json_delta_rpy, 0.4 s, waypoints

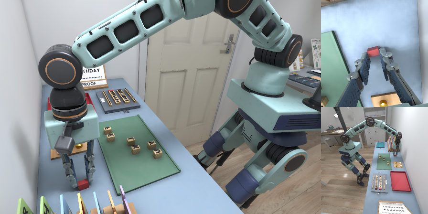R 646 204 36, 0 1 -100, 94 33 0, 23. Base. Camera 546 547 427, -21 -85 -48, -98 19 9

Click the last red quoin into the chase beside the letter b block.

{"arm": {"position": {"x": -0.2, "y": -0.4, "z": 19.4}, "grip": 0.09}, "base": {"forward": 0.0, "left": 0.2, "turn_left": 0.0}}
